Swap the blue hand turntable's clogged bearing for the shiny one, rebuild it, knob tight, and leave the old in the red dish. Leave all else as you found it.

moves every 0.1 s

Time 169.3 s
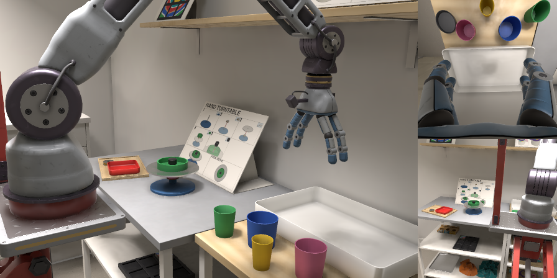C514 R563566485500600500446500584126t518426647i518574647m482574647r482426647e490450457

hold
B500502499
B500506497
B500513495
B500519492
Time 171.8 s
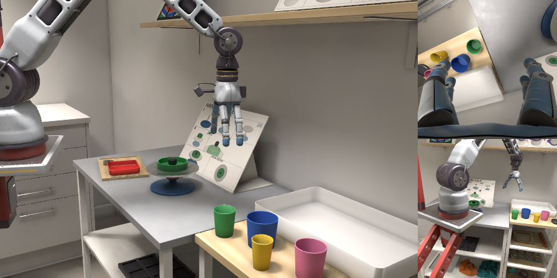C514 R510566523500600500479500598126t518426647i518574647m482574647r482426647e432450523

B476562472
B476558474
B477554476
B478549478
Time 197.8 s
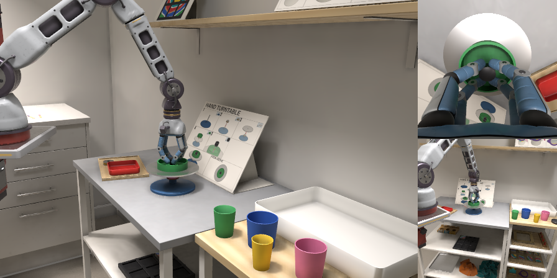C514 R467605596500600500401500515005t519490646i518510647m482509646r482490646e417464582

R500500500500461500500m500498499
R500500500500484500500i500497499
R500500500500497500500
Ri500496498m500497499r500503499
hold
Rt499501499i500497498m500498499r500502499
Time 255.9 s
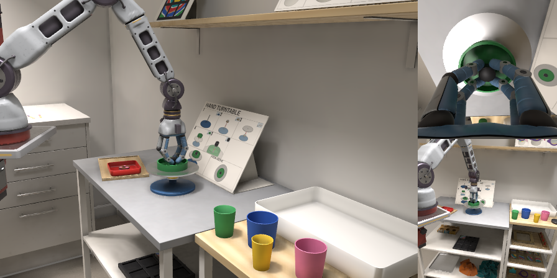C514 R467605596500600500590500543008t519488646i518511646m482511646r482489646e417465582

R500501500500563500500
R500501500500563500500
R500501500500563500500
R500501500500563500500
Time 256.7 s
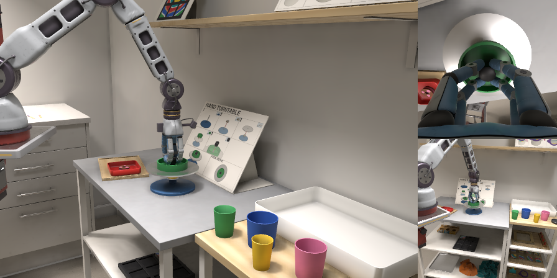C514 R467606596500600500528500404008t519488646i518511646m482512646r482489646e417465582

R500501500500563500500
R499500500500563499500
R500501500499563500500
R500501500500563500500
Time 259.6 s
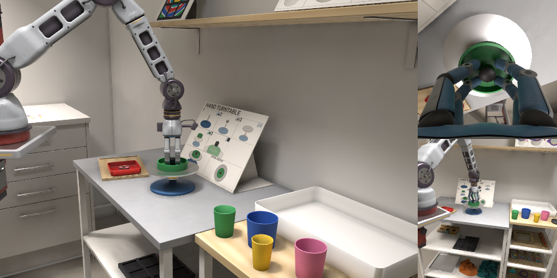C514 R467606596500600500519500402024t519480646i518520647m482520646r482480647e417465582

R500500500500438500500
R500500500500438501500
R500500500500438501500
R500500500500438500500
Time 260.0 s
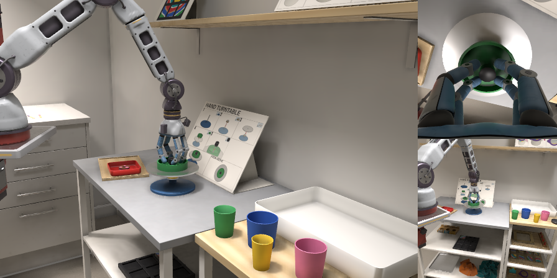C514 R467606596500600500587500450024t519480646i518520647m482520646r482480647e417465582

R500500500500437500500
R500499500500437500500
R500500500500438501500
R500500500501438501500
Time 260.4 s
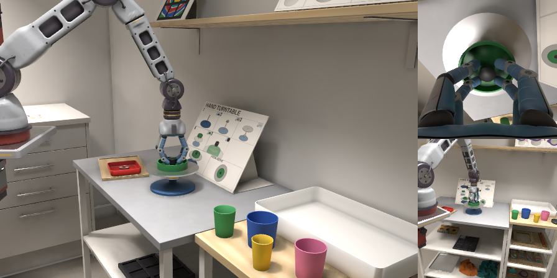C514 R467606596500600500594500534024t519480646i518520647m482520646r482480647e417465582

R500500500500438500500
R500500500500438500500
R500500500500437500500
R500500500500437501500
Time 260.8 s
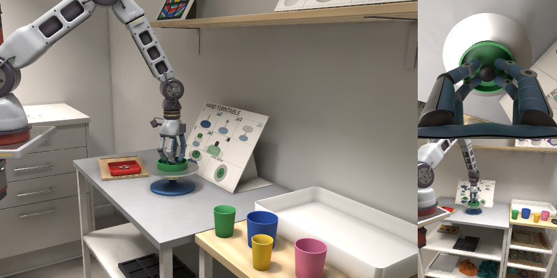C514 R467606596500600500536500593024t519480646i518520647m482520646r482480647e417465582

R500499500500438500500
R500500500500438500500
R500500500500438500500
R500500500500437501500
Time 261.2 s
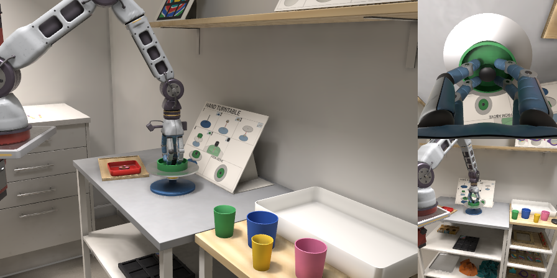C514 R467606596500600500452500588024t519480646i518520647m482520646r482480647e417465582

R500500500500437501500
R500500500500438500500
R500500500500438500500
R500500500500453500500
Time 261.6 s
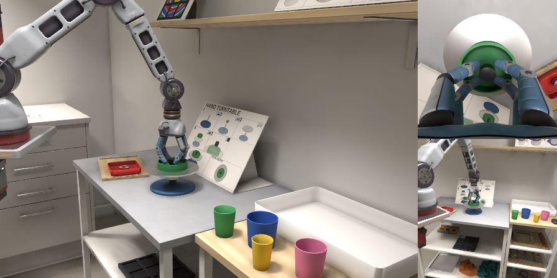C514 R467605596500600500402500521024t519480646i518520647m482520646r482480647e417465582

R500500500500476500500
hold
hold
R500501500500500500500
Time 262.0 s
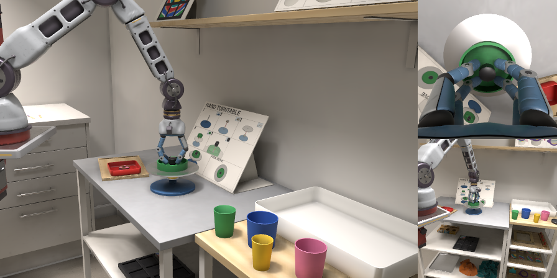C514 R467605596500600500400500500024t519480646i518520647m482520646r482480647e417465582

hold
R500500500
Rt500501501i500497500m500499501r500503500
Rt500504501i500494500m500496501r500506500
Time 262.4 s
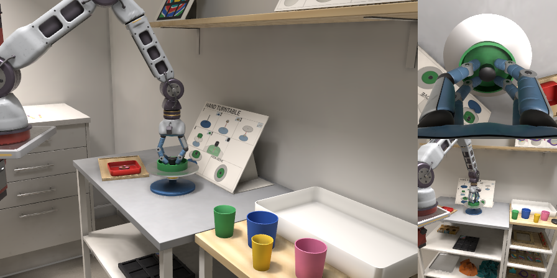C514 R467605596500600500400500499024t519480647i518520647m482520647r482481647e417465582

Rt500505500m500495500
Rt500506500i500494500m500494500r500506500
Rt500505500i500495500m500494500
Rt500504499i500495498m500495498r500506498
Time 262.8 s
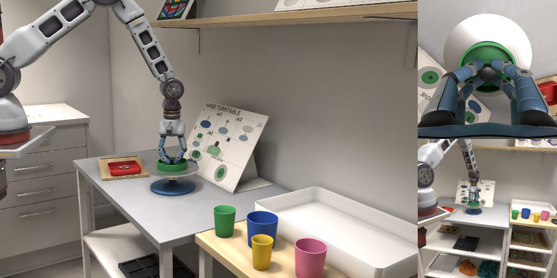C514 R467606596500600500400500500011t519487647i518514647m482514647r482486647e417465582

R500500500500503500500t500506498i500491497m500492497r500509497
R500500500500515500500i500491497m500493497r500509497
R500500500500529500500
R500500500500545500500
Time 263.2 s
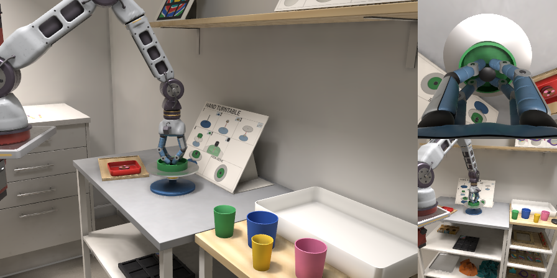C514 R467606596500600500402500519005t519490646i518511647m482510646r482489647e417465582

R500500500500556500500
R500500500500562500500i500494498m500496499r500506498
R500500500500562500500t500502499i500495498
R500500500500562500500m500497499r500505498
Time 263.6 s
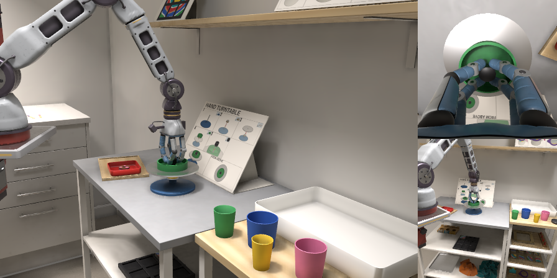C514 R467606596500600500446500584005t519490646i518511647m482510646r482489647e417465582

R500500500500562500500i500496498
R500500500500563500500i500496499m500498500r500504499
R500500500500563500500m500498499r500505498
R500500500500563500500i500495498m500497499
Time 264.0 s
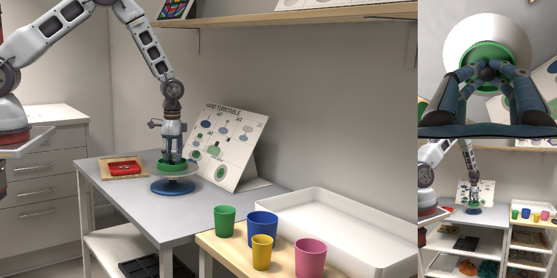C514 R467606596500600500528500596006t519490646i518511647m482511646r482488647e417465582

R500500500500562500500
R500500500500562500500
R500500500500562500500
R500500500500563500500
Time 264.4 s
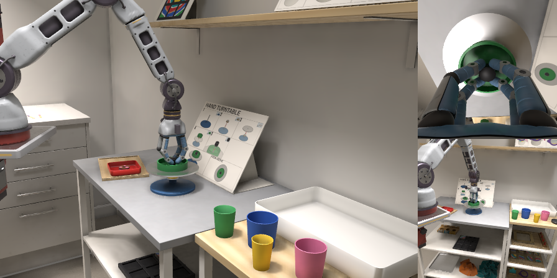C514 R467606596500600500591500541006t519490646i518511647m482511646r482488647e417465582

R500500500500563500500m500496499
R500500500500562500500r500506498
R500500500499562500500
R500500500499562500500
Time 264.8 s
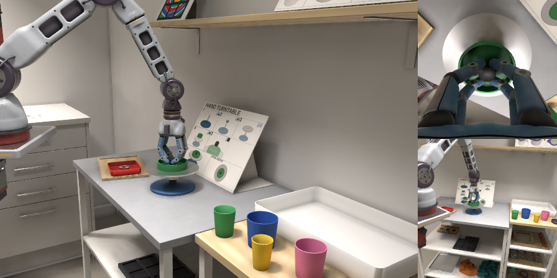C514 R467606596500600500591500457006t519490646i518511647m482510646r482488647e417465582

R500500500500563500500
R500500500500563500500
R500500500500562500500t499501500i500496499m500497499r500505499
R500500500500562500500m500498499
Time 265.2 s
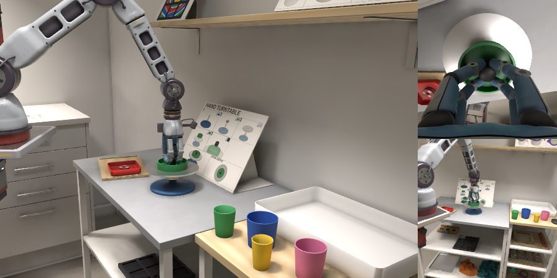C514 R467606596500600500527500404006t519490646i518511647m482510646r482488647e417465582

R500500500500562500500
R500500500499563500500i500497499m500498499r500504498
R500500500499562500500m500498499r500503498
R500500500500562500500t500501499i500498499m500499499
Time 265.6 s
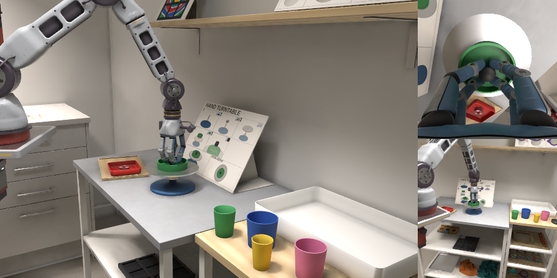C514 R467606596500600500444500417006t518489647i518511647m482511646r482488647e417465582

R500500500500557500500r500503499
R500500500500537500500m500499500
Rt500503499i500495498m500495499r500506498
Rt500504499i500493497m500493498r500508497
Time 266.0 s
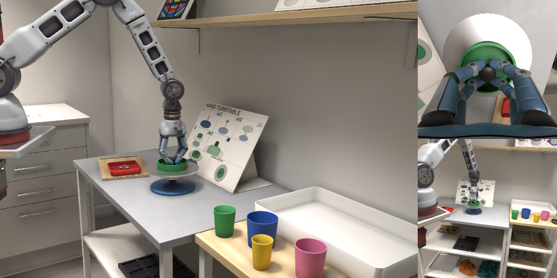C514 R467606596500600501409500458006t519489646i518512647m482511646r482488647e417465581

Ri500492497
Ri500493498m500495498
Rt500502499i500495498m500497498r500505498
Rt500497500i500501499m500503500r500499499
Rt500491500i500507500m500508500r500493500
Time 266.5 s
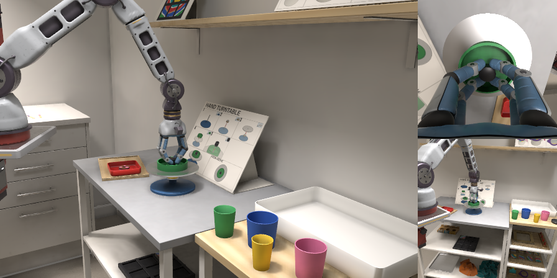C514 R467606596500600500410500457008t519488646i518512646m482512646r482488646e417465581

Rt500491500i500508500m500509501r500492500
Rt500493500i500508500m500508500r500492500
Ri500505500m500504500r500496500
Ri500502500
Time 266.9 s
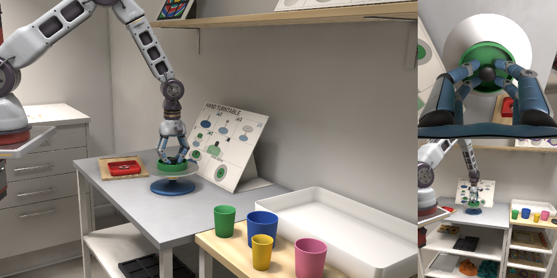C514 R467606596500600500410500457025t519480646i518520646m482520646r482480647e417465581

hold
R500500500500492500500
R500500500500479500500
R500500500500462500500
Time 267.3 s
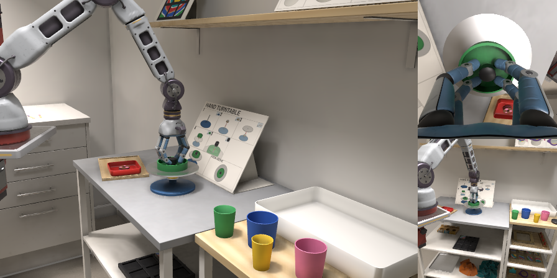C514 R467606596500600500419500441025t519480646i518521646m482520646r482480647e417465581

R500500500500449500500
R500500500500441500500
R500500500500438500500
R500500500500438500500
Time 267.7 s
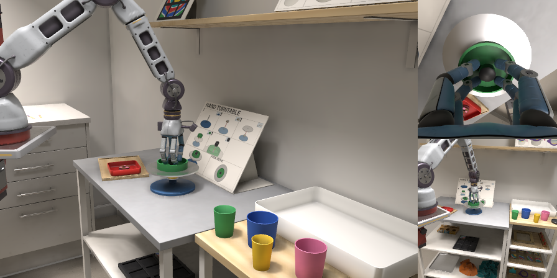C514 R467606596500600500487500401025t519480646i518521646m482520646r482480647e417465582

R500500500501438500500
R500500500501438500500
R500500500500438500500
R500500500500438500500
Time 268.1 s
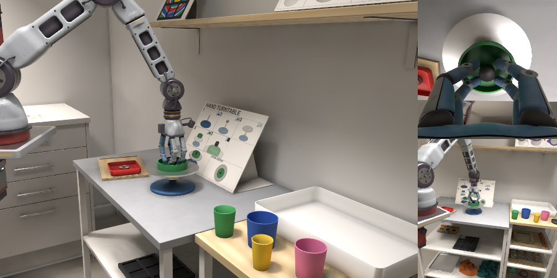C514 R467606596500600500566500425025t519480646i518521646m482520646r482480647e417465582

R500500500500438500500
R500500500501438500500
R500500500500437500500
R500500500500437500500
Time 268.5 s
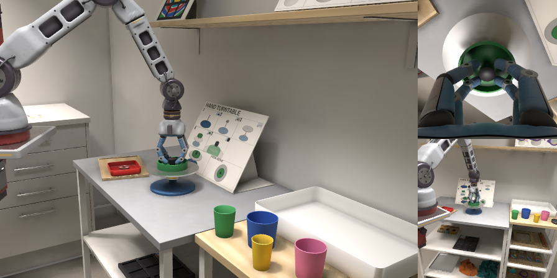C514 R467606595500600500600500502025t519480646i518521646m482520646r482480647e417465582

R500500500500438500500
R500500500500438501500
R500500500500438500500
R500500500500438500500
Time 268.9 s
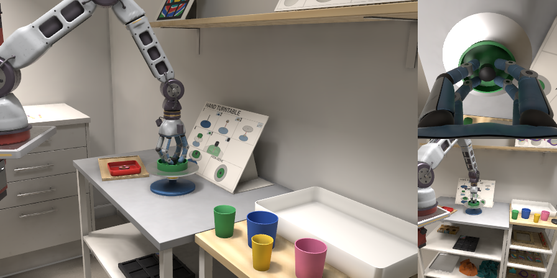C514 R467606596500600500564500577025t519480646i518521646m482520646r482480647e417465582

R500500500500438500500
R500500500500438501500
R500500500500438501500
R500500500500438500500
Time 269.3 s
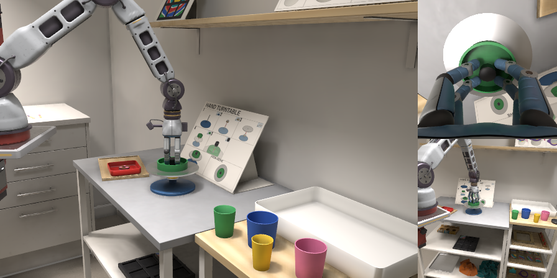C514 R467606596500600500483500599025t519480646i518521646m482520646r482480647e417465582

R500500500501438500500
R500500500501438500500
R500500500500438500500
R500500500500437500500
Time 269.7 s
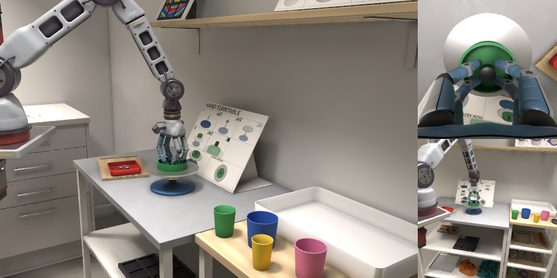C514 R467606596500600500414500552025t519480646i518521646m482520646r482480647e417465582

R500500500500438500500
R500500500500453500500
R500500500500476500500
R500500500500493500500
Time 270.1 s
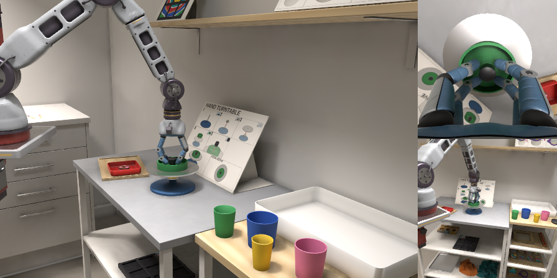C514 R467606596500600500400500501025t519480646i518521646m482520646r482480647e417465582

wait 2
Rt500501500i500499500m500499500r500502500
Rt500505500i500495500m500495500r500505500
Rt500508500i500492500m500492500
Rt500504500i500496500m500496500r500505500
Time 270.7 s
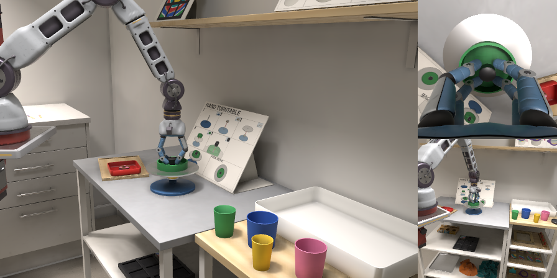C514 R467606596500600500400500501016t519484646i518517646m482516646r482483647e417465582

Rt500504500i500496500m500496500r500505500
Rt500501500i500499500m500499500r500502500
Rt500504499i500493498m500493498r500506498
hold
R500500500500503500500t500505499i500494498m500493498r500505498
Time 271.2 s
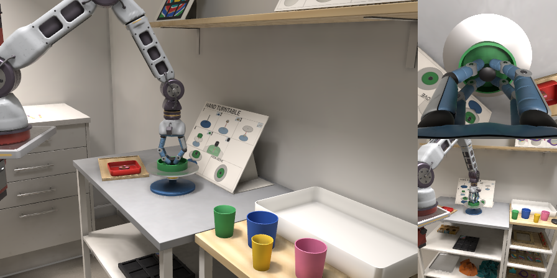C514 R467606596500600500400500501008t519488646i518511646m482513646r482488646e417465582

R500500500500515500500i500496499
R500500500500529500500
R500500500500545500500
R500500500500556499500t499502499i500498499m500496498r500502499
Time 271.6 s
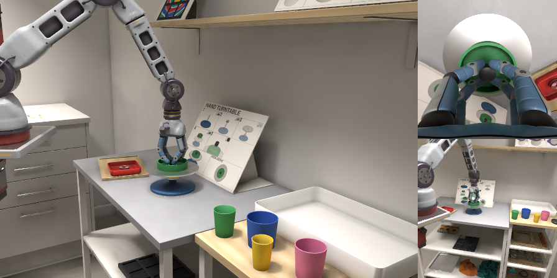C514 R467606596500600500407500536006t519489646i518510646m482512646r482489646e417465582

R500500500500562499500
R500500501500562500500m500495498r500503499
R500500500500562501500i500497498m500494498
R500500500500562500500t500504498r500504498
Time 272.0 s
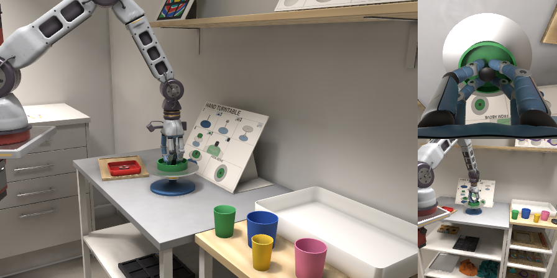C514 R467606596500600500465500594006t519488647i518510645m482513646r482489646e417465582

R500500500500563500500i500497499m500494498
R500499500500563500500
R500499500500563500500
R500499500500562500500
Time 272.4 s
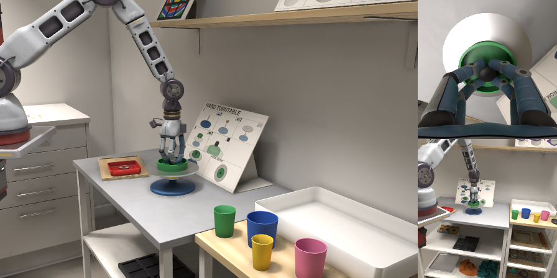C514 R467606596500600500549500587005t519489646i518510645m482513646r482489645e417465582

R500500500500562500500
R500500500500562500500
R500499500500563500500
R500499500500563500500
